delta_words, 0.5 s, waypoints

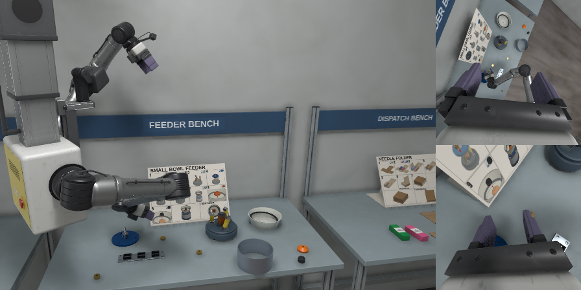R -324 800 1468, 51 66 55, 80 -12 -59, 52. L -282 118 1485, 59 80 9, 41 -20 -89, 94. Base. Camera 922, 0 29 96, 100 -2 0

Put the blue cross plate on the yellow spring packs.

R left 101 down 33 near 14 tipnear 3 ccw 20 tipleft 9 L right 0 B500500500
